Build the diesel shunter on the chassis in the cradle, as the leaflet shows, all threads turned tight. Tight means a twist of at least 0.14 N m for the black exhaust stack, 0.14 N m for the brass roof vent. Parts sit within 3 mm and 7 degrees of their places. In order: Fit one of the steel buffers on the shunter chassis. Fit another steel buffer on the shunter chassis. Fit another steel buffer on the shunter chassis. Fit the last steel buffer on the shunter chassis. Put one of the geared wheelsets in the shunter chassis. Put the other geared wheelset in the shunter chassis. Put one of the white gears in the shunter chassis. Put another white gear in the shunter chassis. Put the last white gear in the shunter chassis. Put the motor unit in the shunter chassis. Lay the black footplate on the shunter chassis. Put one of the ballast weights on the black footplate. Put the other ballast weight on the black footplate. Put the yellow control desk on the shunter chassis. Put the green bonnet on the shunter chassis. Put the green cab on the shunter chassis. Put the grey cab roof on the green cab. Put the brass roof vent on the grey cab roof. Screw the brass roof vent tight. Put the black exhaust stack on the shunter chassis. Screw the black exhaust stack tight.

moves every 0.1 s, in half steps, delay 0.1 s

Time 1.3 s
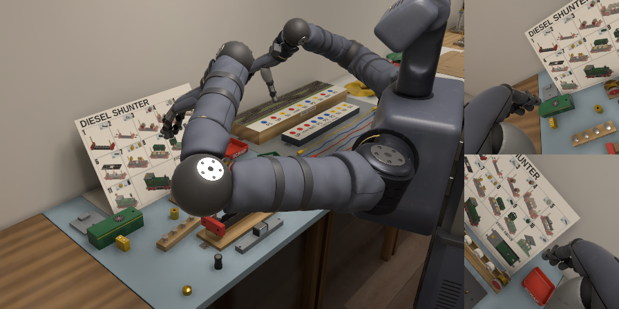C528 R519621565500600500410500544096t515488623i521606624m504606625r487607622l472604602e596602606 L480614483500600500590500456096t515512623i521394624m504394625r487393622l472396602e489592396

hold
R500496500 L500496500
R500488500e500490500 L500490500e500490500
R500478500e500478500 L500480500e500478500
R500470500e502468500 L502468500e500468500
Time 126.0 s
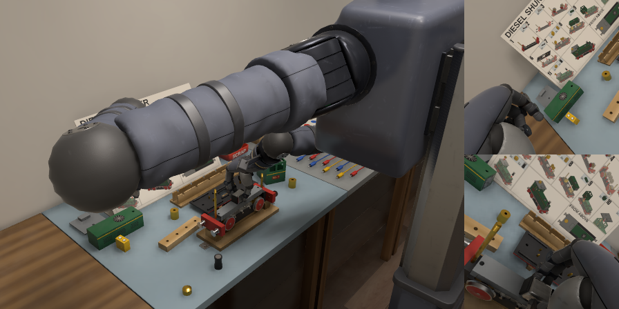C528 R506670506499600504428496569019t514530624i524563625m506564625r490542556l478542551e596629524 L447628455500600500548500412034t515487625i515420625m506456574r490460566l479461559e465560355

R502518502
R502520502
R502518502
hold
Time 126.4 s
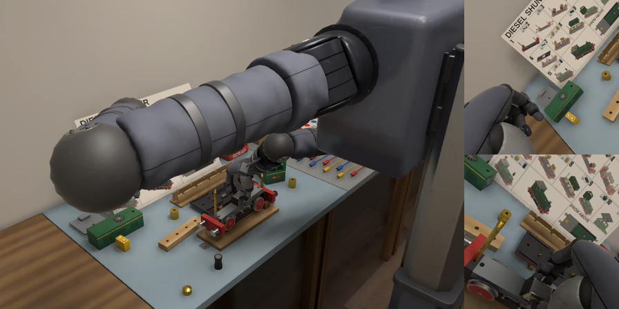C528 R506671506498600505428495569018t514529624i523562625m506563624r490542556l478542551e597629524 L447628454500600500548500412034t515487625i515420625m506456574r490460566l479461559e465560355

hold
R502508502
R502500502
R502494502
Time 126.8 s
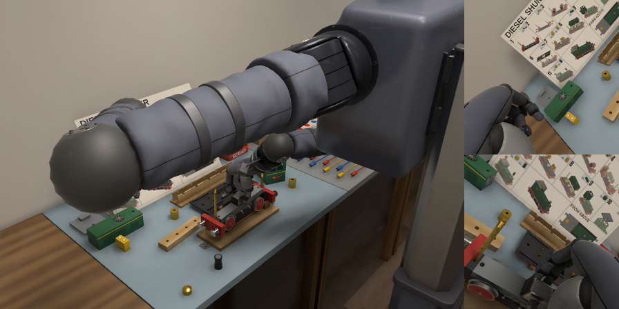C528 R506671506498600505428495569019t514529624i523563625m506563625r490542556l478542551e596629524 L447628455500600500548500412034t515487625i515420625m506456574r490460566l479461559e465560355

R502488502
hold
hold
hold
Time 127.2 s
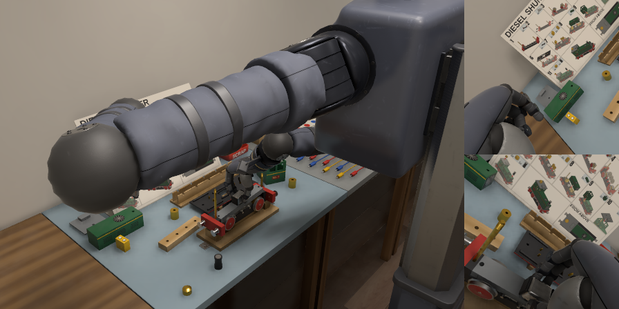C528 R506670506499600505427496569019t515529624i524563625m506563625r490542556l478542551e596629524 L447628455500600500548500412034t515487624i515420625m506456574r490460566l479461559e465560355

R500492502
hold
R502488504496500504500
R501484506491498505500
R501480508489498507500
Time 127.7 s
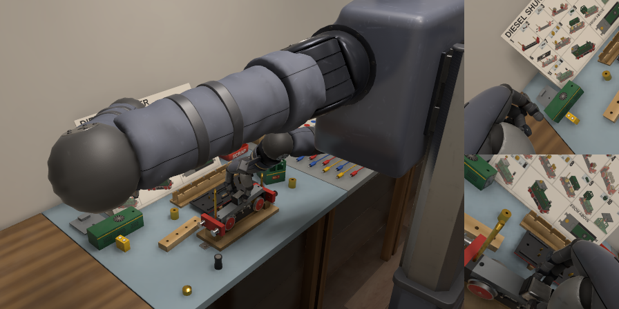C528 R506669506498600503427497569019t515529624i524563625m506563625r490542556l478542551e598629525 L447628455500600500548500412034t515487625i515420625m506456574r490460566l479461559e465560355

R501478508489498507500
hold
R500488504498500502500
R500498504e499496508
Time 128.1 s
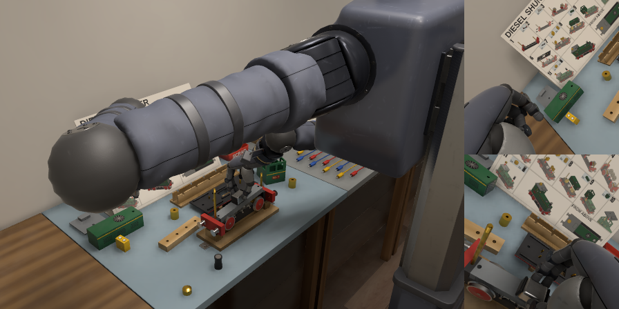C528 R506668507496600497426499568019t516529624i524563625m506563625r490542556l478542551e600628527 L447628455500600500548500412034t515487625i515420625m506456574r490460566l479461559e465560355

R500506502e499498506
R500512502e502500502
R500518502
R502524502
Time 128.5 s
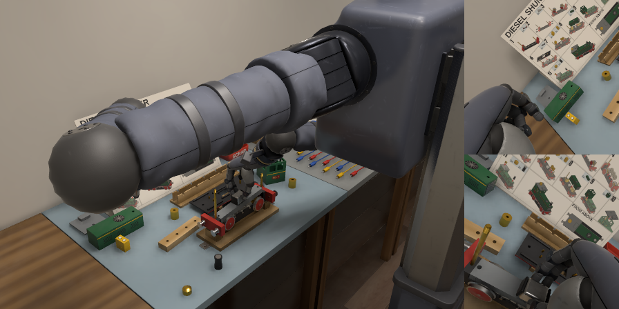C528 R506669507494600496427498568019t515529624i523562625m506563625r490542556l478542551e600628527 L447628455500600500548500412034t515487625i515420625m506456574r490460566l479461559e465560355

R502530502
hold
hold
R502516502
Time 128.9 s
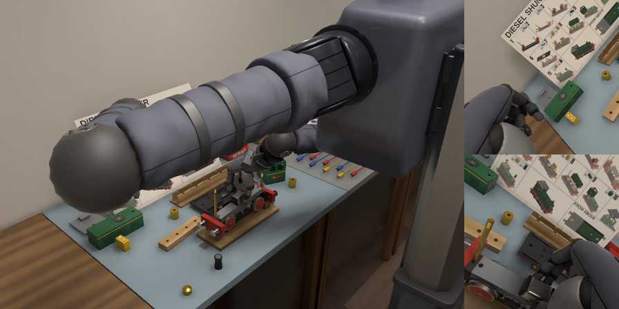C528 R506671507494600496426498568018t515529624i523562625m506562624r490542556l478542551e600628527 L447628455500600500548500412034t515487625i515420625m506456574r490460566l479461559e465560355

hold
R502514502
R502506502
R502496502
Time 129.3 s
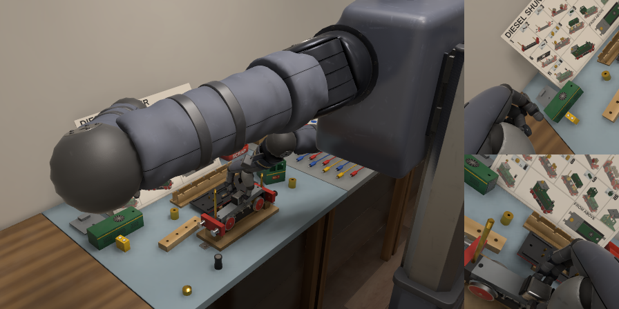C528 R506671507494600496426498568019t515529624i523562625m506562624r490542556l478542551e600628527 L447628454500600500548500412034t515487625i515420625m506456574r490460566l479461559e465560355

R500488502
R500482502
R502482502
hold
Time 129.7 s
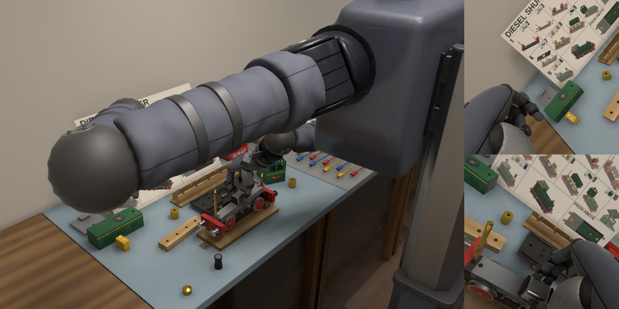C528 R506669507496600496427499568019t516529624i524563625m506563625r490542556l478542551e600628527 L447628455500600500548500412034t515487625i515420625m506456574r490460566l479461559e465560355

hold
hold
R500486504497500506500t500522492r500501499
R502482504493500509500
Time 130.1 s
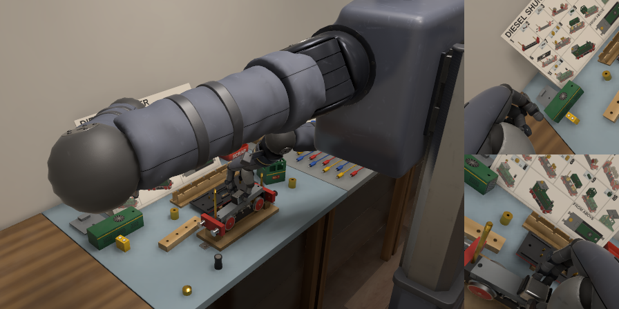C528 R506669507495600496426499568019t516529624i524563625m506563625r490542556l478542551e601628527 L447628455500600500548500412034t515487624i515420625m506456574r490460566l479461559e465560355

R503480506493500509500
R503480506493502509500
R502482504
R502482504
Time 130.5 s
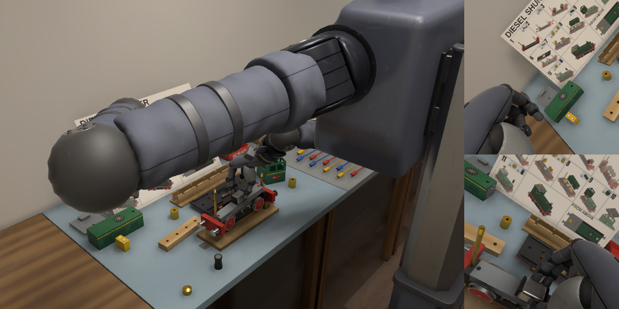C528 R506668507490599491427499568019t515529624i524563625m506563625r490543556l478542551e604628528 L447628455500600500548500412034t515487625i515420625m506456574r490460566l479461559e465560355

R502492502
R500504502
R502512502e502498504
R502516500
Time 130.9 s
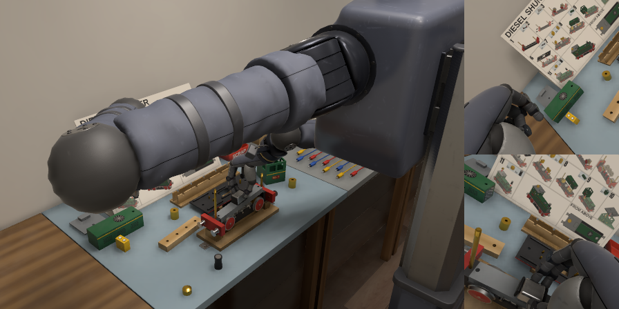C528 R506668507489599491427498569019t515530624i524563625m506563625r490543556l478542551e604627528 L447628455500600500548500412034t515487625i515420625m506456574r490460566l479461559e465560355

R502522502
R502528502
hold
R502520500
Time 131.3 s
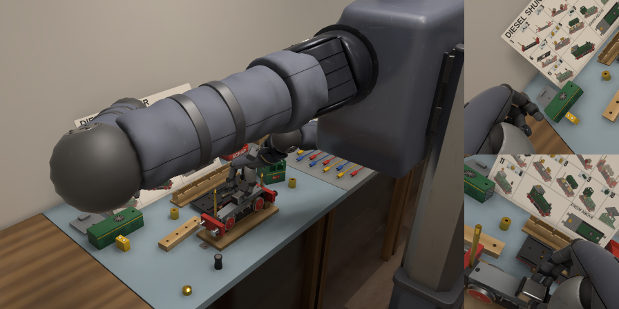C528 R506670507488599491427497568018t514529624i523562625m506563624r490543556l478542551e605627528 L447628454500600500548500412034t515487625i515420625m506456574r490460566l479461559e465560355

hold
hold
hold
R502508502
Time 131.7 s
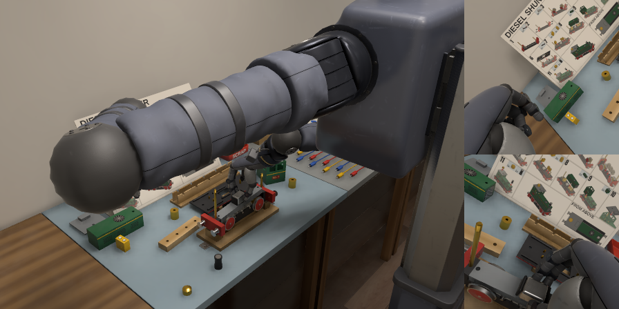C528 R506670507488599491427497568018t514529624i523562625m506563624r490543556l478542551e605628528 L447628454500600500548500412034t515487625i515420625m506456574r490460566l479461559e465560355

R502500502498500500500
R502494500496502502500
R502488500494502501500
R502488500
